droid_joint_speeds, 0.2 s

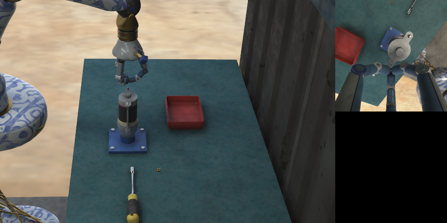R joints 19 29 57 99 -29 68 -160, 476 167 204, 2 -5 -100, -90 -44 0, 5, tips 0 -10 132, 8 5 132, -9 5 132. Torso joints 524. Base. Camera 1089 -1169 1113, -28 77 -57, 93 36 4

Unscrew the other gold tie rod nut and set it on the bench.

[-0.48, -0.03, -0.21, -0.18, 0.13, 0.10, 1.05, 1.00, 0.000, 0.000, 0.000, 0.000, 0.000, 0.000, 0.000, 0.000, 0.000, 0.000, 0.000, 0.000, 0.00]
